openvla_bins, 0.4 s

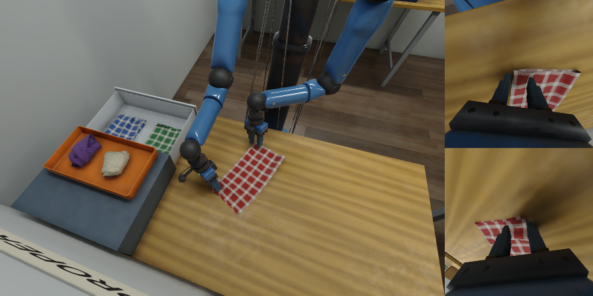R -32 155 920, 37 66 65, -55 -41 73, 36. L 157 -27 1028, 10 71 70, 71 44 -55, 36. Base. Camera 885, -4 -54 -84

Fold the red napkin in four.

120 120 131 144 113 137 97 120 121 131 144 113 137 105 128 128 128
